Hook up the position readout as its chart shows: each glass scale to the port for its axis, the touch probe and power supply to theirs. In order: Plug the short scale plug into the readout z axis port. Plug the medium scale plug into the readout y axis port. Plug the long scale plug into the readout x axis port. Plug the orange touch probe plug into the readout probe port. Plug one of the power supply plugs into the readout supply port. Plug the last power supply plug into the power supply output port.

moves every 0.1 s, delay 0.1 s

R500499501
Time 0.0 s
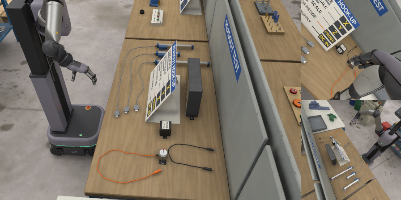C545 R425698478500600500600500497081t513490603i518589604m503590605r489590602e395624543

B504500502
B515501509
B530503517
B545504525
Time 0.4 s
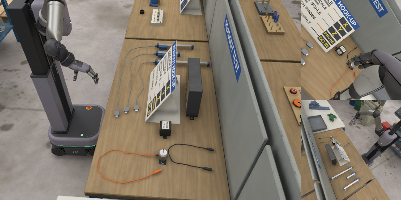C545 R432698480501600500600499499081t513490603i518589604m503590605r489590602e403624544

B555505531
B561506535
B562507535
B559507533
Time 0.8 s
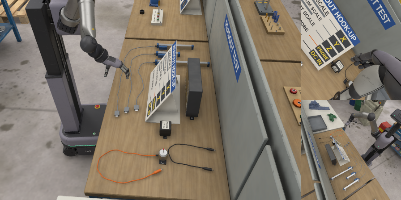C545 R470699491500600500600500508081t513490603i518589604m503590605r489590602e433624552

B551505529
B540504523
B526502515
hold
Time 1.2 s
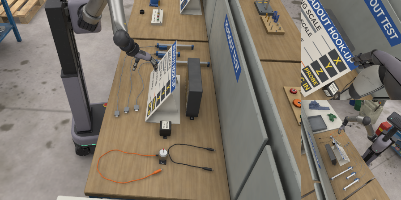C545 R496699501499600500599501515081t513490603i518589604m503590605r489590602e454624559

hold
hold
hold
hold
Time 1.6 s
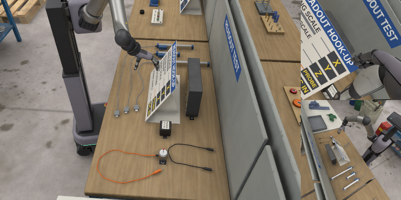C545 R495698501500600500599500515081t513490603i518589604m503590605r489590602e454624559

hold
hold
hold
hold
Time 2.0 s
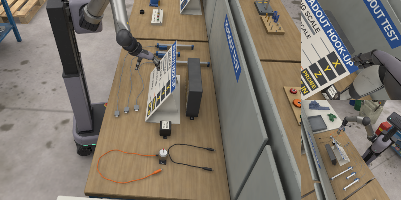C545 R496698501500600500599500515081t513490603i518589604m503590605r489590602e454624559

hold
hold
R508497500497502499500t500505501i500495501m500495500r500495500
R518494498494503497500t500512501i500488501m500488500r500488500
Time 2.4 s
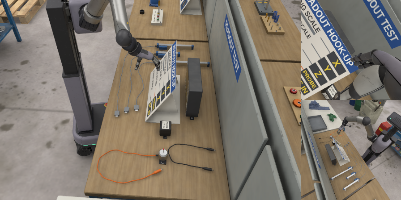C545 R496698501500600500599500515081t513490604i518588605m503589605r489589602e454624559

R537490494488507494500t500511501i500487501m500488500r500488500
R555486492484510491500t500512500i500489500m500488500r500489500
R569484492480513488500t500511500i500489500m500488500r500488500
R578483496480515486500t500511500i500490500m500489500r500489500e521510522
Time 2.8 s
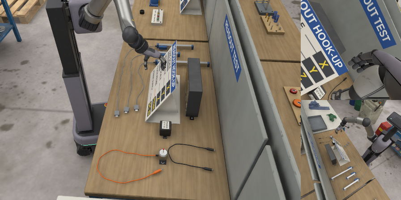C545 R510695498507599485600494507056t513505605i518573606m503574605r490574602e459625564

R582484503481517483500t500509500i500495500m500497500r500493500
R584486509483518481500t500502500i500498500m500498500r500498500
R582490515487520479500t500504500i500496500m500498500r500498500
R577496520491523478500t501515498i500489499m500493499r500499500
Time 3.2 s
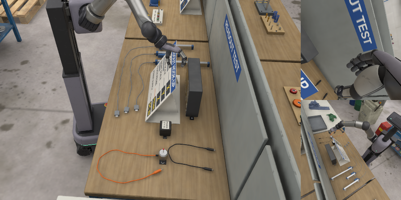C545 R533691497518592466597479493044t513512605i518567606m503569605r490567602e464628569

R565502521498527478500t500503500i500497500m500499500
R551506520505530479500t500498500i500502500m500499500
R532508515513531482500i500506500
R516507510518531486500
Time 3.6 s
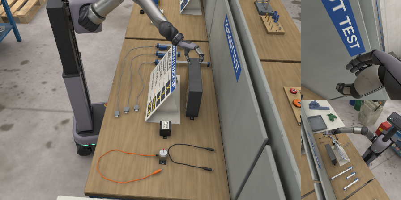C545 R555691503527587458582457464037t513515604i518564605m503565605r490566602e474637578

R502505508524529490500
R493502509529526494500t500499500
R488498516533519499500
R486494524536513503500
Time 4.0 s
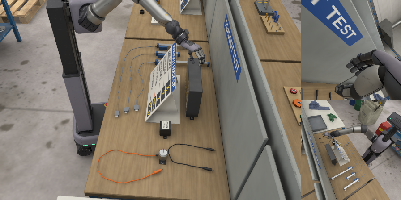C545 R555694506525594476563465430040t513513604i518566605m503565605r490566602e468632567

R486490533538504506500
R486489540538497508500
R487490544537489510500
R487494546535482511500
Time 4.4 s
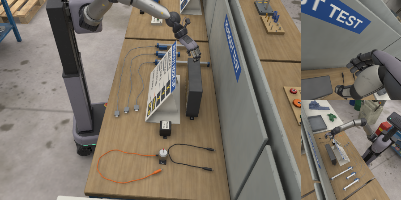C545 R551691518518597514563500422040t513513605i518566605m503565605r490566602e456631548

R487501543531477512500
R487511539528473513500
R487523533525470513500
R487534528523468513500
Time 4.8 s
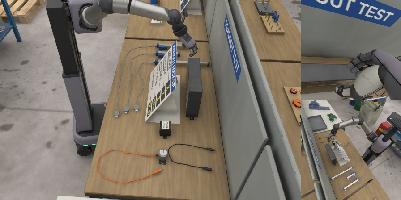C545 R547692530500590543576528441040t513513605i518566605m503565605r490566602e454637538

R487543521521467511500
R486546516519468509500
R487540511515474506500
R489530507511481504500
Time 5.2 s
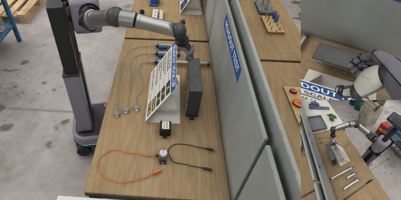C545 R542705538472577557586547478040t513513605i518566605m503565605r490566602e460650533

R493518504507489502500
hold
R498503502501498500500
hold
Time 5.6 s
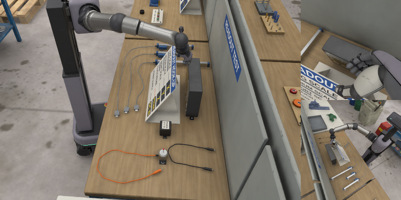C545 R540711539463572559586550493040t513513605i518566605m503565605r490566602e464657532

hold
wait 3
R498498502
hold
hold
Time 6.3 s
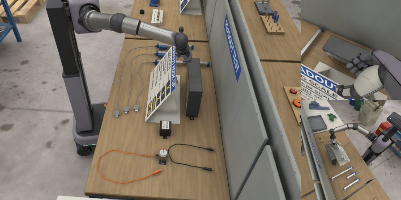C545 R540711539463572559586550493040t513513605i518566605m503565605r490566602e464657532

hold
hold
R497502501
R494506502
R490513502500499499500
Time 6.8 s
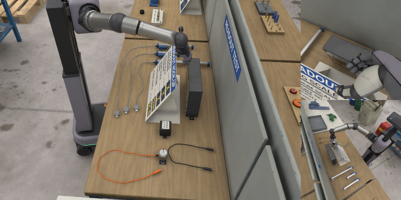C545 R540711539463572559586550493040t513513605i518566605m503565605r490566602e463657532

R487519502t500504500i500496500m500496500r500496500
R484523502t500505500i500490500m500495500r500490500
R483524502500500499500t500505500i500493500m500495500r500495500
R485521503t500505500i500495500m500495500r500495500
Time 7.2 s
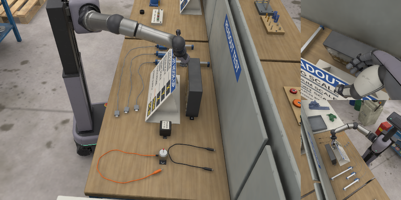C545 R536717539463572559587549494032t513516605i518560605m503562605r490561602e459658528

R489516503500500499500t500504500i500497500m500495500r500497500
R493509502t500504500
Rm500499500
R498501501t501511497i500493498m500497499r500499500
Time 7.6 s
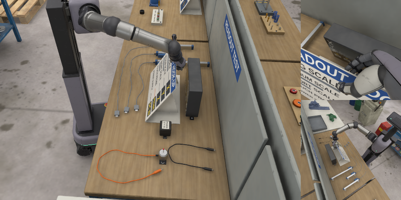C545 R533722540464572559587549494023t513521605i518556605m503556605r490557602e457658526

Rt500503499i500498499m500499499r500495500
Rt501512497i500493498m500496499r500494500
Rt499500501i500499501m500496500
Rm500497501r500494500
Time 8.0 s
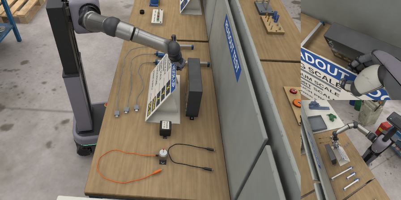C545 R532722540464572559587549494011t513529603i518551604m503554604r490552602e457659526

Rt499498502i500500502m500497501r500494500
Rt500501501i500497501m500496501r500494500
Rt500503500i500495500m500495500r500494500
Rt500505500i500493500m500495500
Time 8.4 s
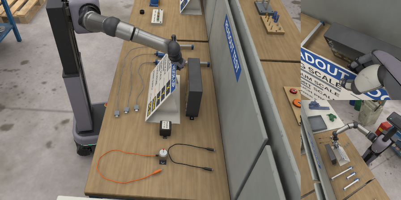C545 R532722540464572559587549494009t513528604i518550606m503550606r489546603e457659526

Rt500505500i500493500m500494500r500499499
Rm500495500
Rt501508497i499494497m500498498r500497499
Rt502520491i499488494m500496497r501497499
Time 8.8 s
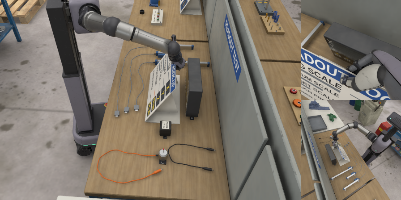C545 R532722540464572559587549494000t513531605i518544606m503544606r489544602e457659526

Rt504531483i498483491m501493495r501496498
Rt504531482i498484490r501495498
Rt504533482i497481490m501492496r500496498
Rt504531483
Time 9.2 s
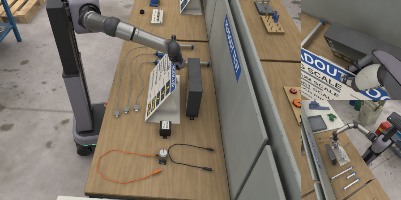C545 R532722540464572559587549494000t513533604i519543605m504543604r490543602e457659526

Rr501495498
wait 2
R498497501
R496496501
R493492501e491500494
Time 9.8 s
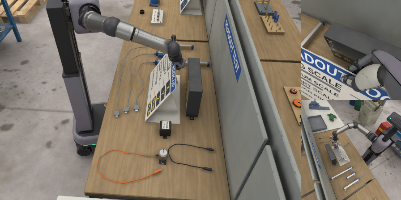C545 R532722540464572559587548494000t513533604i518543606m505543604r490543602e456658526

R489488502
R485481503
R482474503
R481468504
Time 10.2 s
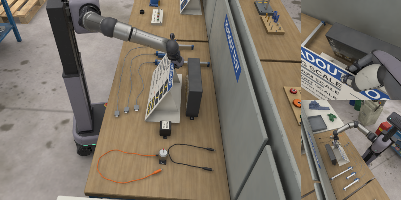C545 R530720540464572559587548494000t513533604i518543606m505543604r490543602e453658524

R480465507
R483466514500499500500
R486470523
R492476535
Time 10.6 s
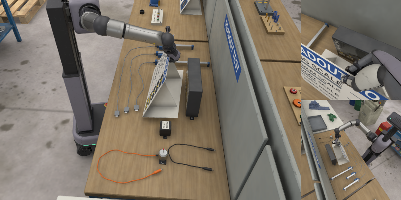C545 R524709542464573559588548494000t513533604i518543606m505543604r490543602e445653521

R496483547500498501500t505532482m499492497r501495497
R501490557
R503494564500498501500e513484516
R505497567
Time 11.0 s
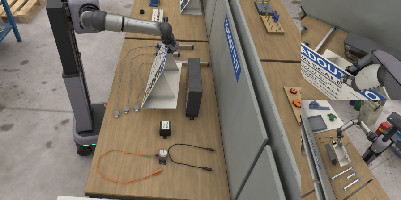C545 R523704556463573558588548496000t513533604i518543606m504543605r490542602e446647525

R505498569501498500500
R506499569501498500500
R505499570
R505499570500498500500
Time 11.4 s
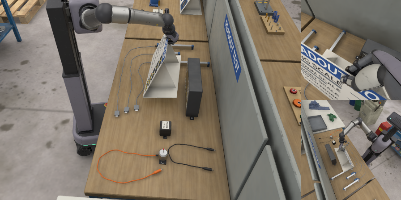C545 R525704577461572557587548498000t513533604i518543606m504543605r490542602e452642532

R505499570500498500500
R505499569500498500500
R506499569500498500500
R506498569e525494540
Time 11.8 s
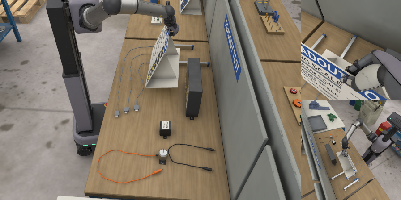C545 R527704598460572556587549499000t513533604i518543606m504543605r490542601e460637544

R506498569500498500500e525496542
R505498570
R505498569501498500500
R505499570
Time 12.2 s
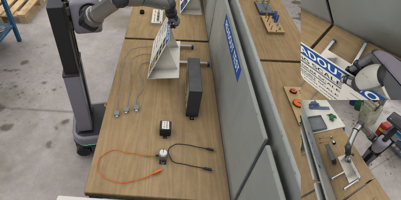C545 R529704617459573555587548501000t513533604i518543606m504543605r490542601e466636554

R505499570500498500500
R505499569
R505499569500498501500
R505501564
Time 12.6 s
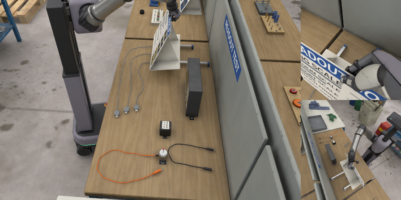C545 R532704641458573554587549503000t513533604i518543606m504543605r490542601e473637574

R505504558
R506509546500499500500
R508513535
R510516522
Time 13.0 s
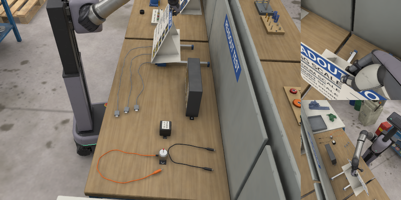C545 R534706658456572554587549504000t513533604i518543606m504543605r490542601e477643587

R511518512
R511517504
R511515501
R510511499
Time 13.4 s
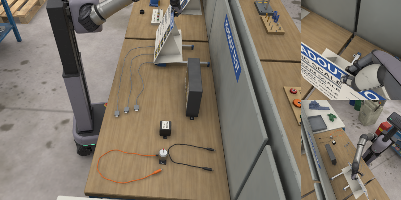C545 R538711662456572554587549504000t513533604i518543606m504543605r490542601e480649591

R508509499
R506506500
R503504500
hold
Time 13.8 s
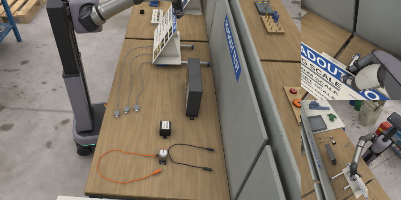C545 R541714662456572554587549504000t513533604i518543606m504543605r490542601e481652592

hold
hold
Rt502517493i499490496m500497498r500498499
Rt499500500i500499500m500499500r500500501
Rt500499500i500502500m500502500r500502500
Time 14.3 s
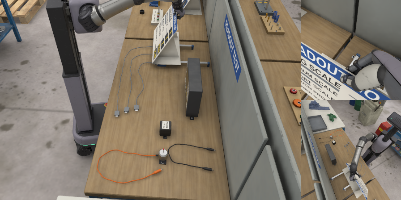C545 R541715662457572554587549504000t514533604i518543606m504543605r490542601e482652592

Rt500498500i500503500m500503500r500503500
R499500501t500497500i500506501m500504500r500504499
Rt500493499i500511499m500509500r500507500
Rt499488499i500517498m500512500r500511500
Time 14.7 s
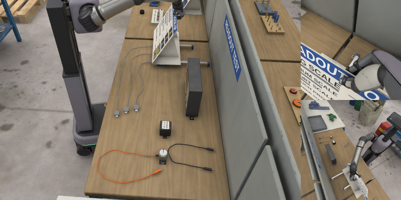C545 R541715662456572554587549504004t514529605i518545606m504546605r490545601e482652592

Rt499492500i500512499r500511501
Rt499496500i500507499m499506500
Rr500504501
R500497500t500501500i500499500
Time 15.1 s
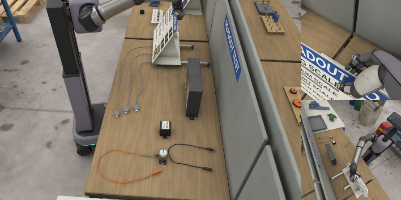C545 R541715662456572554587549504025t512520604i518558605m504557605r490557602e482653593

R502493500
R506485500
R510476500
R507469495
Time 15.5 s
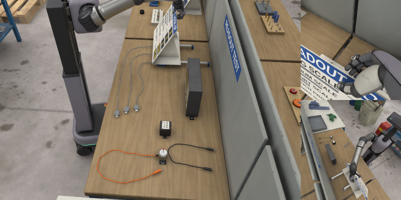C545 R543712662456572554587549504024t513521604i518558605m503557605r490557602e482653593

R500465487
R489463476e491473472
R478464467e485463460
R474468465e482463458
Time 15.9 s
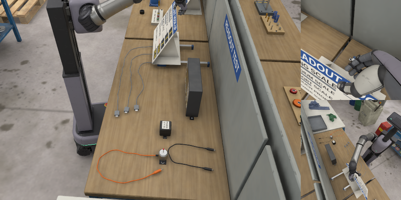C545 R542701656457572554587549504024t513521604i518558605m503557605r490557602e479646587

R476476471
R483484481500499500500
R490492490
hold
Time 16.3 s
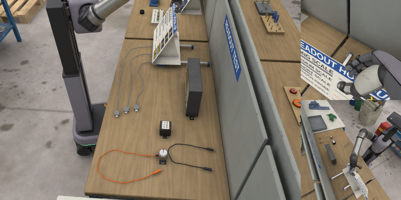C545 R536695648457572554587549505024t513521604i518558605m503557605r490557602e475638579

hold
hold
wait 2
Rt500497501i499505501m500497498r500500499
Rt500487502i498515502m501486489r500491494
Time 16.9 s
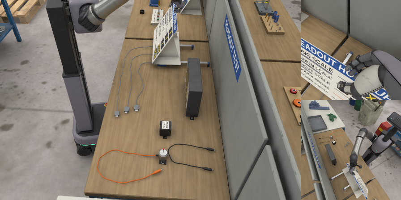C545 R536695648456572554587549505025t513521604i518558605m503557605r490557602e475638578

Rt500477501i496525500m501480474r501480480
Rt500473499i496525498m501483465r502477464
Rt500479497i496518497m501492470r502486460
Rm501498485r502496473
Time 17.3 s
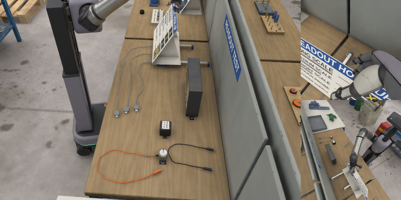C545 R536695648456572554587549505055t512494605i514586605m504536570r492533568e475638578

Ri499503499m501499495r499499490
Rm500500497r500500497
R499499500501501499500t500504501i500496501
R504499494503503497500t500509500i500489497
R511499484505506494500t500512496i500489496
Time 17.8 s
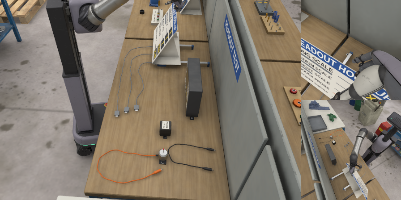C545 R536695648457572554587549505057t512491604i512586605m505536563r492534556e474638577

R523501466511511489500t500513489i500487487m500500499
R533501450516516484500t500512487i500490488
R537503436521521480500t501511490i501490492
R535503430523525477500t500503499i500499500r500500499
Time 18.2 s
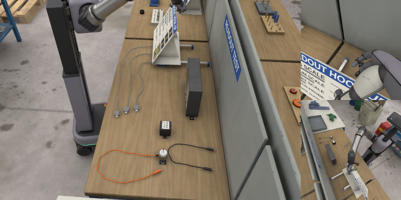C545 R544695638472569567593538499032t513508594i513569593m505536562r492534556e473638565

R528503428524527477500t500509498i501492497m500500498r500500498
R520502431525529477500t500503499i500498499m500501500r500500499
R511503435525530479500t500506497i501495497m500500499
R504503439525531481500t500499499i499502501m500500501r500500501
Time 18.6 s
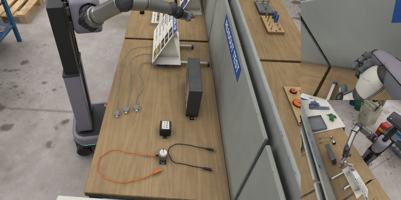C545 R554696616509552585596517479022t513515591i514563591m505537561r492534555e467644545

R497506443525533484500i500502501
R491508447524535488500
R486514451522537493500
R483520455519538498500
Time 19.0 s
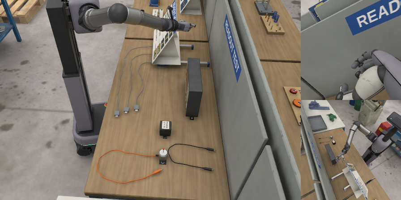C545 R555696600542527587588511454024t513514591i513565592m505536562r492534555e462649536

R479529459514540504500
R476537461510540509500
R472545462504540515500
R469550462500539519500
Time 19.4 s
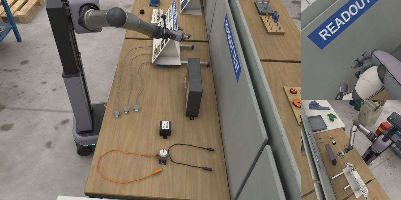C545 R549705584577514562558524422024t513514591i514565592m505537562r492534556e462651534

R465553461495538523500e516494522
R462554459493536525500
R458553457491535527500
R454551456491534528500
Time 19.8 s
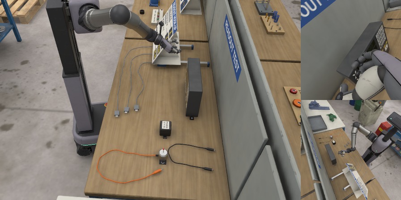C545 R539722571589536527517530406025t513514591i514565592m505537562r492534556e467650539

R451547454491534529500
R448545453492534529500
R445542452494534529500
R443539452496534528500
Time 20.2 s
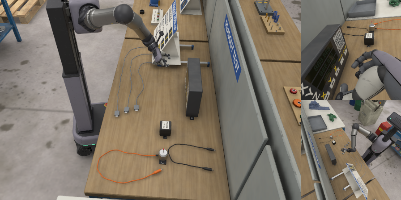C545 R524738555578562492475520405025t513514591i514565592m505537562r492534556e470653541

R441537454500535527500
R440535456502537526500
R440534460505538524500
R440532463507539521500
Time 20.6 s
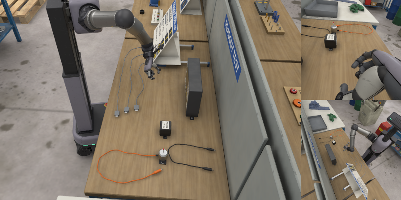C545 R504751539549581468438507422025t513514591i514565592m505537562r492534556e469658537

R441531467509539517500
R443530470510540514500
R447530473511541510500
R451529475511542506500
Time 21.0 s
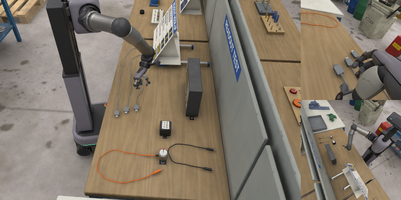C545 R485761528517591462411498455025t513514591i514565592m505537562r492534556e463666528

R457528476511541502500
R462526478510539499500
R471521482508532498500
R480516488505523498500
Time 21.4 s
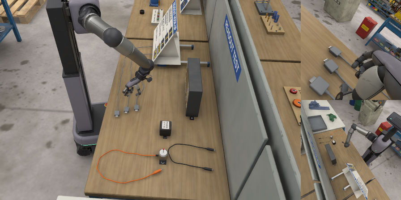C545 R473769522501595468400498492025t513514591i514565592m505537562r492534556e454671521

R489509493503514498500
hold
hold
hold
